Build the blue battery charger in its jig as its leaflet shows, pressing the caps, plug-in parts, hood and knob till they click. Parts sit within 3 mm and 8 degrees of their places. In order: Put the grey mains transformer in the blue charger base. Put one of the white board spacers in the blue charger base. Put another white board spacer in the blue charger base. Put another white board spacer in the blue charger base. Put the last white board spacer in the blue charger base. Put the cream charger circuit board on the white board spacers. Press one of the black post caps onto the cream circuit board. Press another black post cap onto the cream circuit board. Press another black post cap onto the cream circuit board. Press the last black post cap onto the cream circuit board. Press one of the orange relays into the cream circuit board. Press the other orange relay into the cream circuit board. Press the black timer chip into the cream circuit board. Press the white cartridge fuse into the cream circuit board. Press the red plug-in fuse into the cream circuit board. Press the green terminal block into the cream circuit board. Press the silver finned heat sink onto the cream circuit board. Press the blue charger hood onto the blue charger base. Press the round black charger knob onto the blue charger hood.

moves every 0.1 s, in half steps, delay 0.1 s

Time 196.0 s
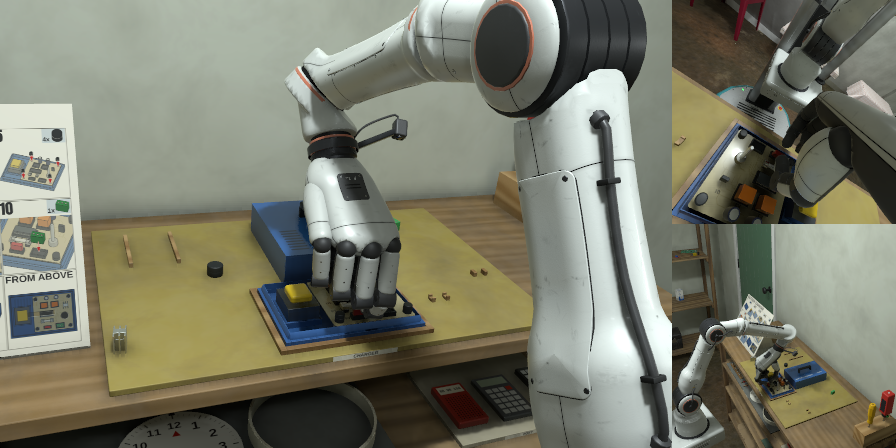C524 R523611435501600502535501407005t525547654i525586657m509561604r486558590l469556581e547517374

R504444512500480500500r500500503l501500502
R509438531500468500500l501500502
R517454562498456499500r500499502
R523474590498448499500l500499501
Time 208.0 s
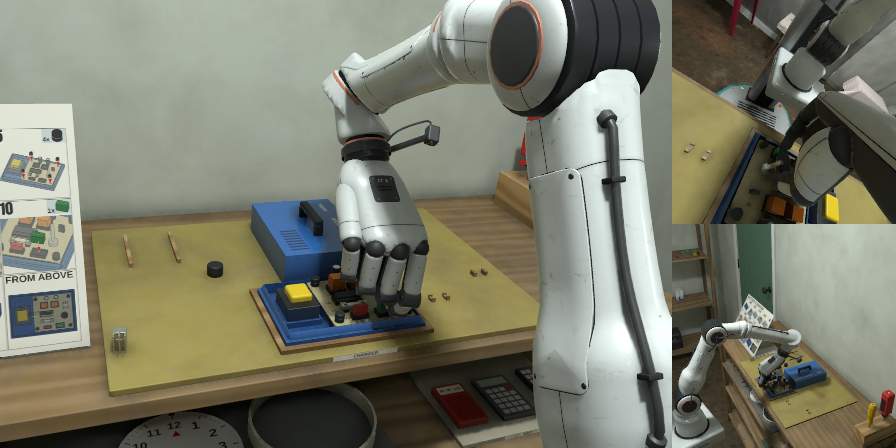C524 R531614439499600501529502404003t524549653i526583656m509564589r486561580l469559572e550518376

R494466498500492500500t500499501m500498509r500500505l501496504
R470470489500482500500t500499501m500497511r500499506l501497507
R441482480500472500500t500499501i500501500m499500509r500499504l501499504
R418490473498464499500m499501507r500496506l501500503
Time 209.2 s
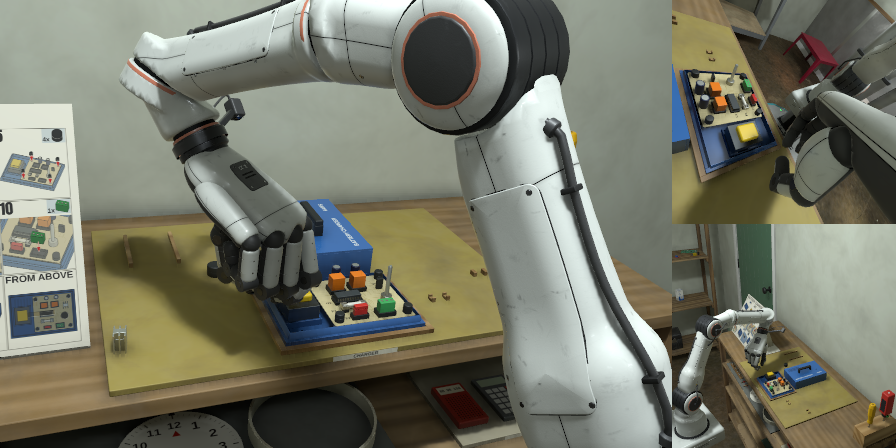C524 R486607425500600499591499459006t524547654i525587656m509561605r486557594l470556584e528521367

R411498470501450503500
R407498469501448503500
R407500469501452503500
R415504472501458503500
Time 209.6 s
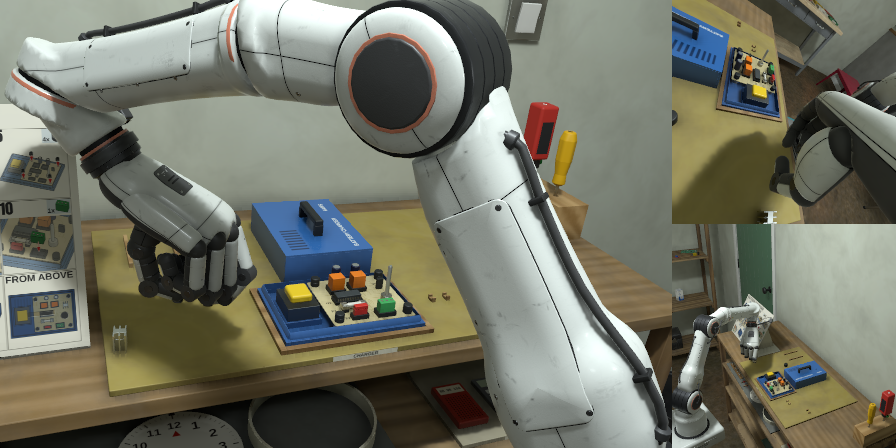C524 R466608418501600499600499497006t524547654i525587656m509561605r486557594l470556585e518525362

R428508477501466503500
R451514483501476503500
R473520492500484504500
R493514497500492504500
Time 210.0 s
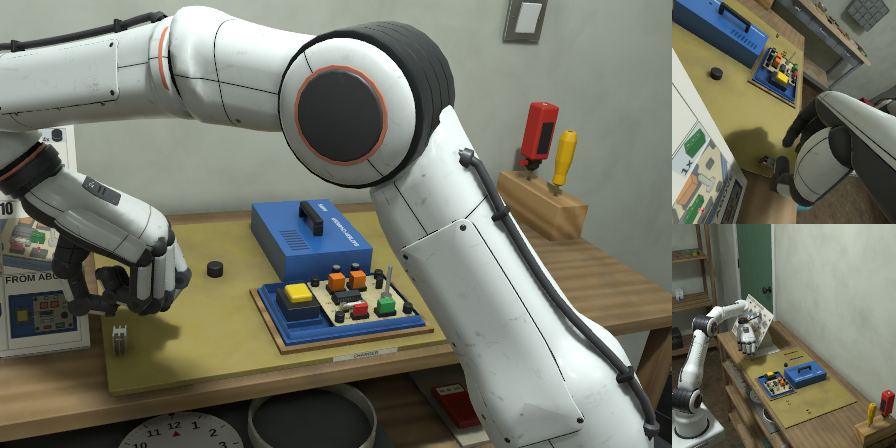C524 R451611413502600500598498520006t524547654i525587656m509561605r486557594l470556585e512528360

R502502501
hold
hold
hold
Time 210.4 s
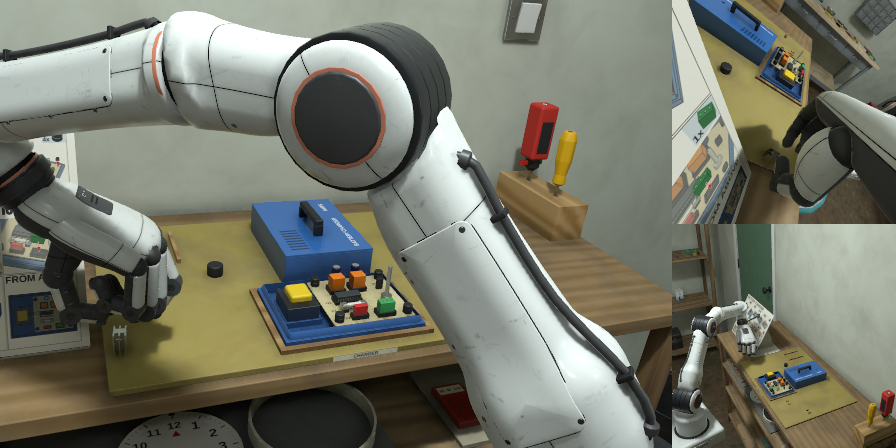C524 R451612413500600500598500522006t524547654i525587656m509561605r486557594l470556585e512528360

hold
hold
R504498501
hold
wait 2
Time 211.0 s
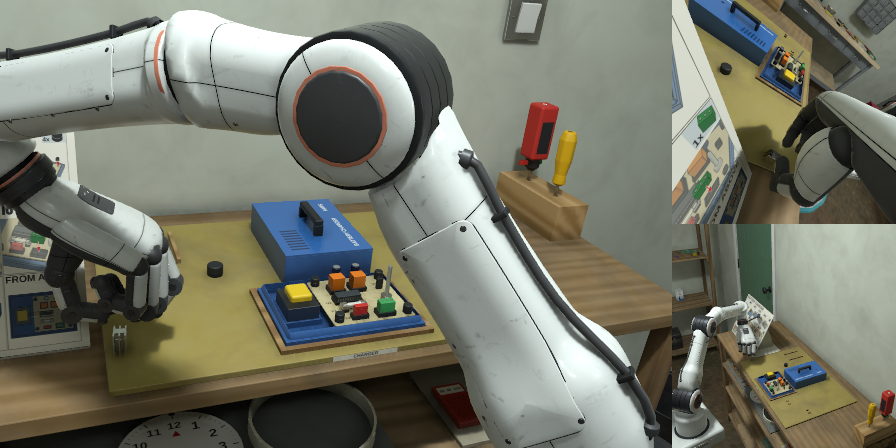C524 R451612414500600500598500522006t524547654i525587656m509561605r486557594l470556585e512528360

R503500499500502500500
R504504501500504500500
R503508503502506501500
R502510505502508501500
R501508503500506500500
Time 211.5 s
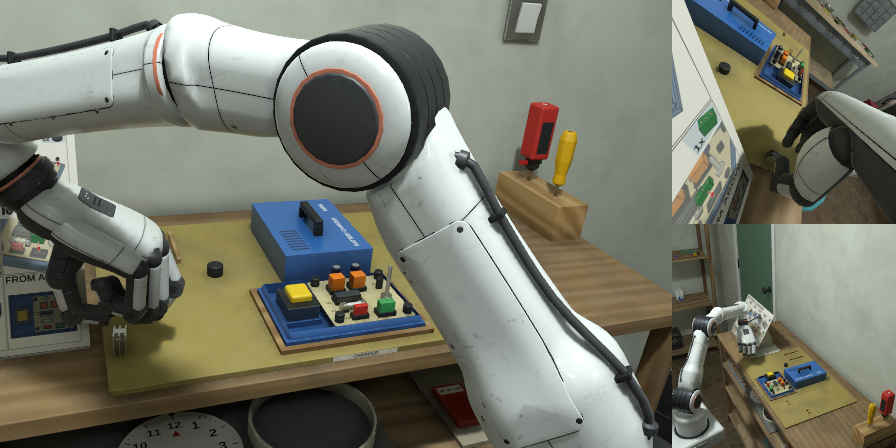C524 R451613414500600501598500519006t524547654i525587656m509561605r486557594l470556585e511529361

R502508501500506500500
R503510499
R503510499500502500500
R503510499
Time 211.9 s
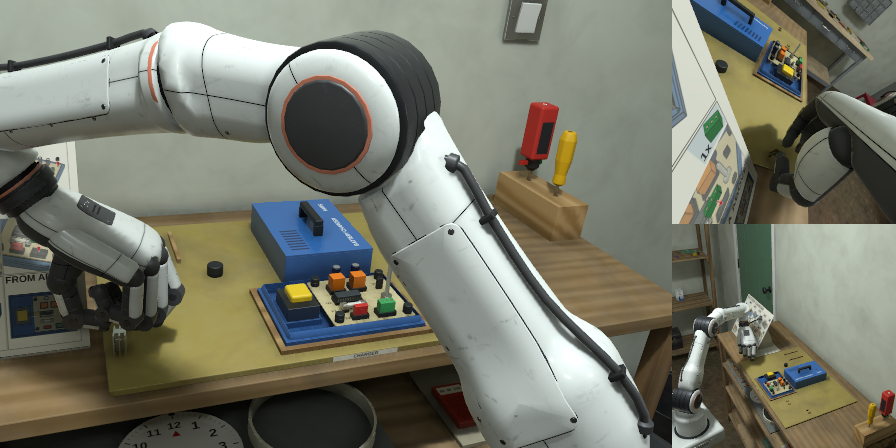C524 R451616414500600501599500515006t524547654i525587656m509561605r486557594l470556585e510530361

R503506499
R503502499
hold
hold
hold
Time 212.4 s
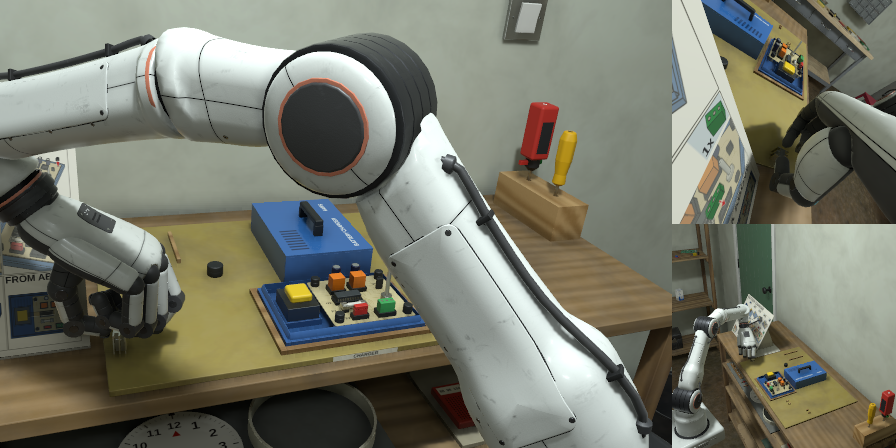C524 R451617414500600501599500515006t524547654i525587656m509561605r486557594l470556585e510530361

Rt500502500i500498500
Rt500505500i500496500
Ri500496500
Rt500503500i500495500
Rt500497500i500495500
Rt500498500i500499500
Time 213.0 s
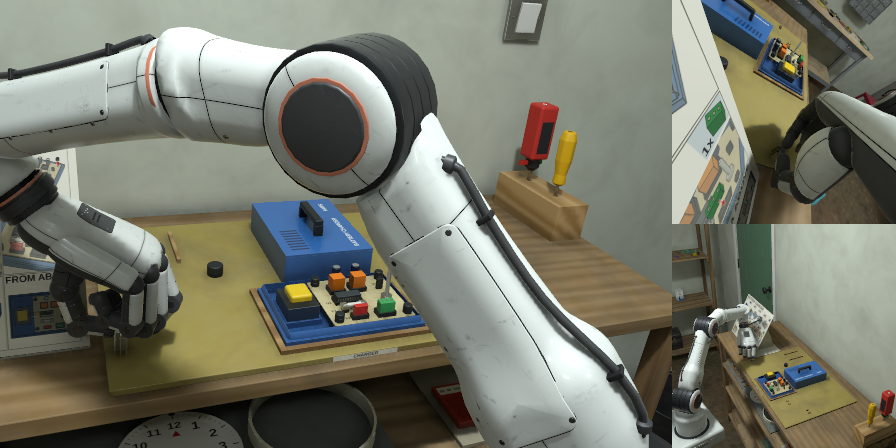C524 R451617414500600501599500515000t524551654i525583657m509561605r486557594l470556585e510530361

Rt501502499i501498499m500501499r500500499l500500499
Rt501504499i501498498m500501497r500501497l500500497
Rt501504499i501497498m500500496r500500496l500500496
Rm500500495r500500496
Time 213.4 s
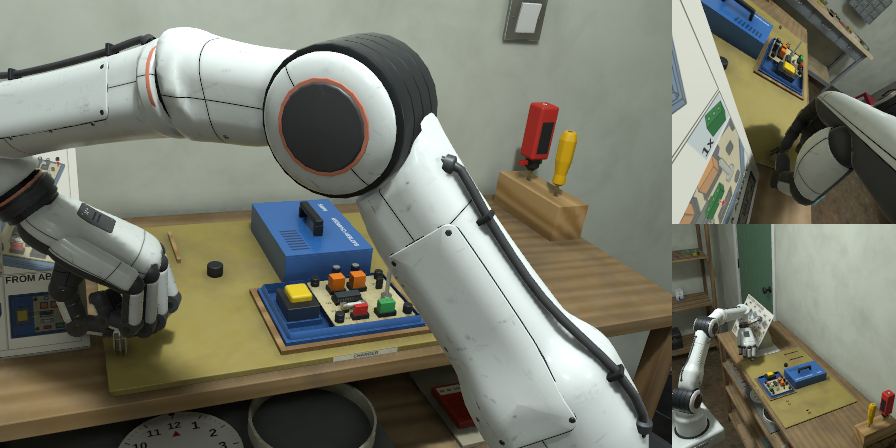C524 R451617414500600501599500515000t525551654i526581656m509562603r486557592l470556582e510530361

Rt500503499i500497499r500501497l501501497
Rt500504499i500496499m500500497r500501497
Ri500496498m500500498r499501497l500501498
Rt501505498i501495498m500500497r499501497l500501498
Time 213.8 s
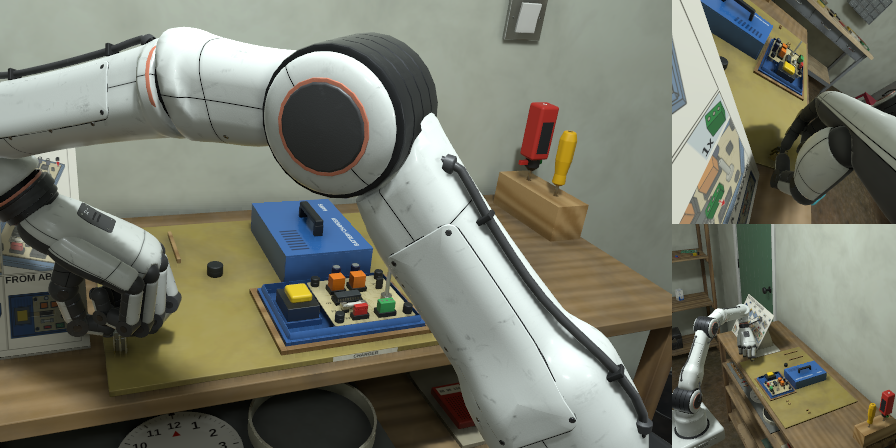C524 R451617414500600501599500515000t524551654i526581657m509562598r486558588l470557579e510530361

R503494499
R503488499t501507497i501494497m500501497r500501497l501500498
R503476499
R504464500t500508497i501492496m500501497r500501497l500501498
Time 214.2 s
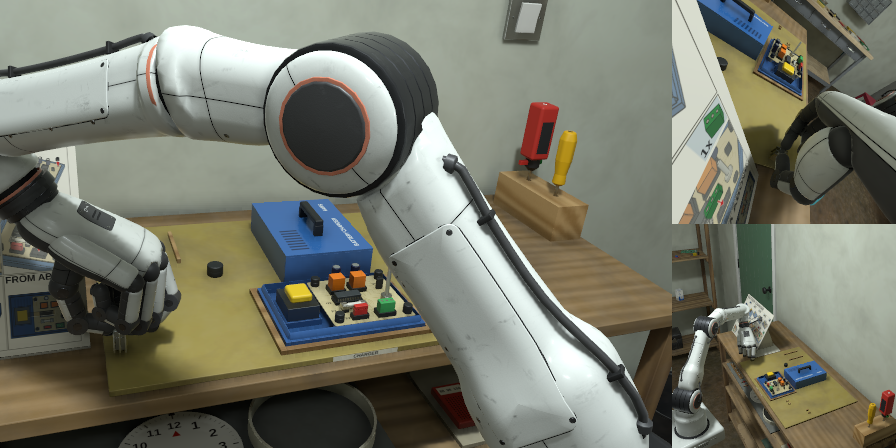C524 R451615414500600501599500515000t525551654i526581657m509563594r486559584l470557576e511530361

R512448502500498500500
R524440509500496500500t501509496i502491496m500500497r500501497l500501498
R549450523500496500500
R576470538498496499500t501510496m500500498r500502498l500501498
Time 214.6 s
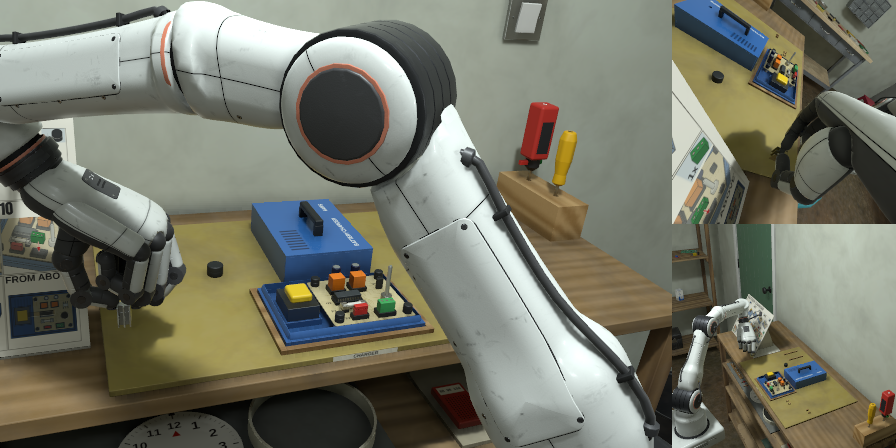C524 R454604416500600501599500517000t524551655i526581657m509563591r486560581l469559574e516525360

R590486545498496499500
R594492547501494498500
R594498547501494498500
R592498544501496498500
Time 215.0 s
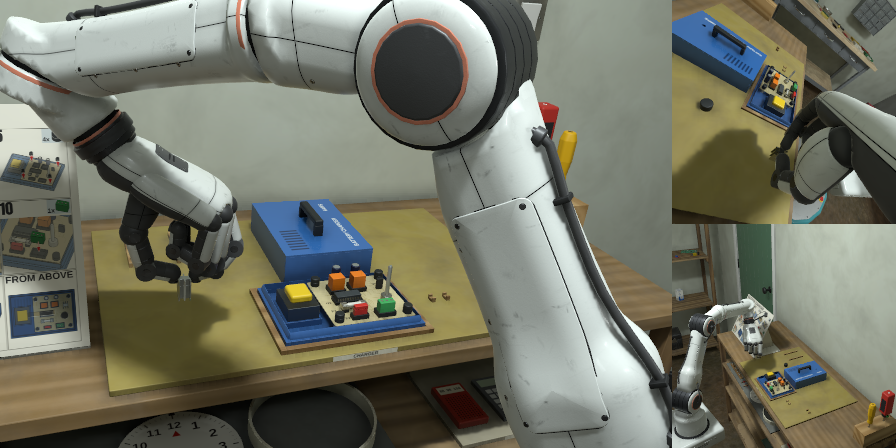C524 R473602426500600500598500521000t524551655i527581657m509563590r486561580l468560573e530518359

R594498545501496498500
R594498547501494498500
R592498546501494498500
R592498546503494499500
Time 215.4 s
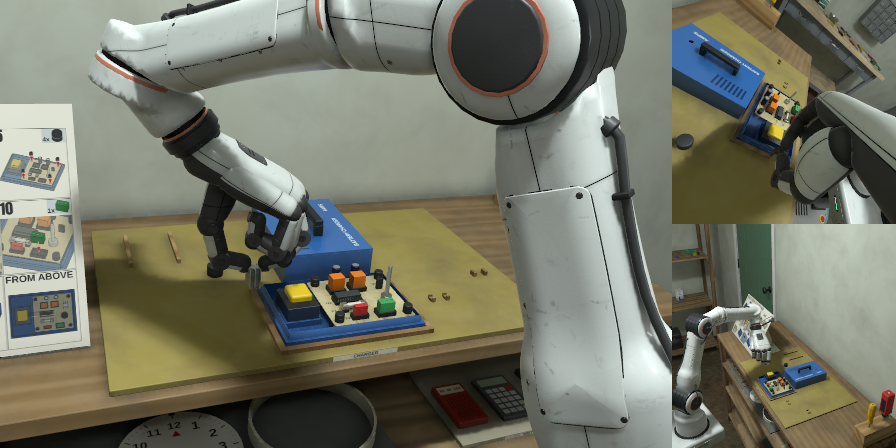C524 R493602436499600499597501525000t524551655i527581657m509563590r486561580l468560573e540513357

R594498547503496499500
R592498544501496498500
R592500546501496498500
R592500546503496497500
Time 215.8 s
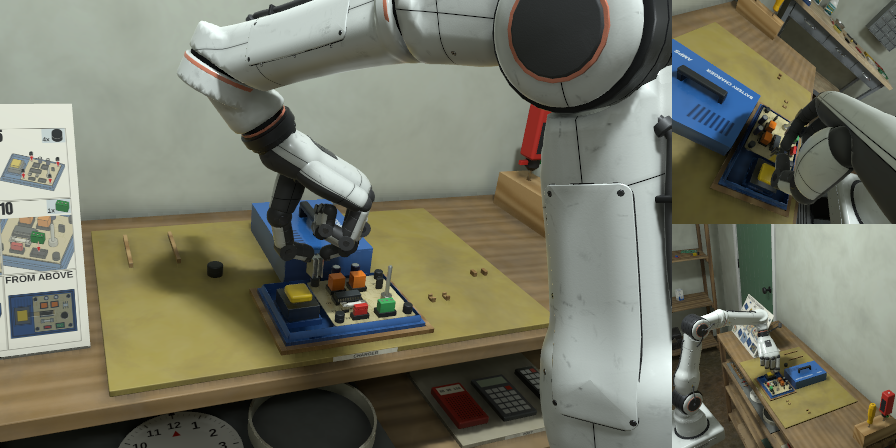C524 R515602447499600499596501529000t524551655i527581657m509563590r486561580l468560573e549511355

R583504540503496497500
R572506536503496499500
R551514524
R533520515501498498500
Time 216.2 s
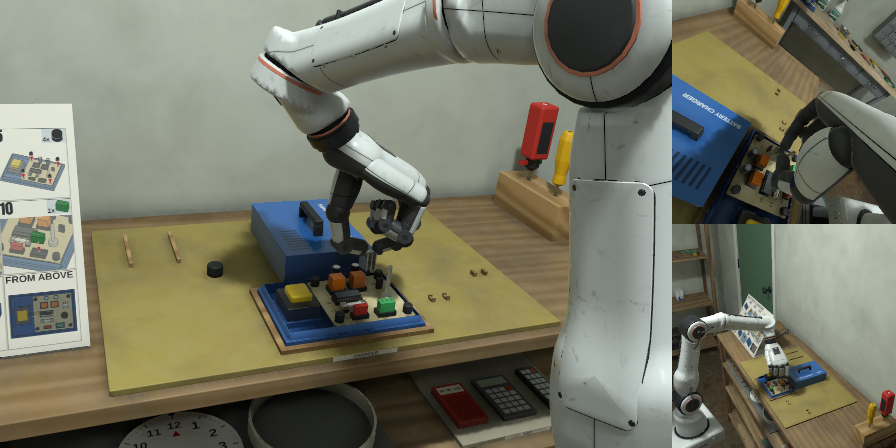C524 R529603454499600499595501532000t524551655i527581657m509563590r486561580l468560573e553510355

R515516506
hold
R500498500
hold
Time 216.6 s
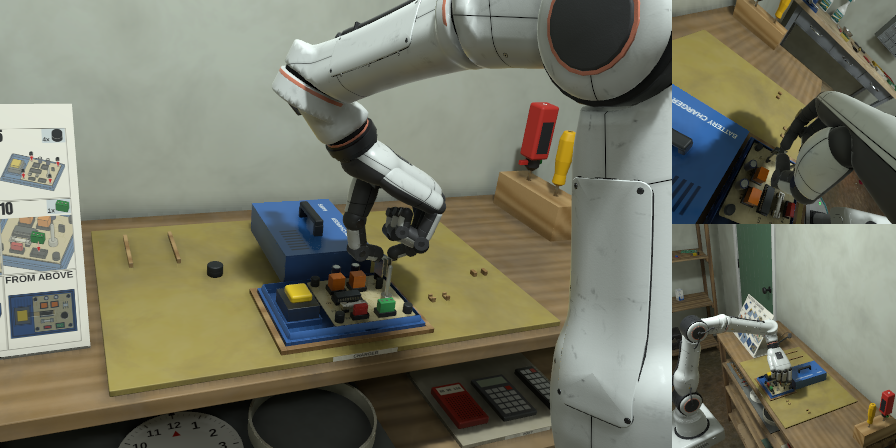C524 R532606455500600499595500532000t524551655i527581657m509563590r486561580l468560573e553510355

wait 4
R501500498
hold
hold
R500498500
R500498500502502501500
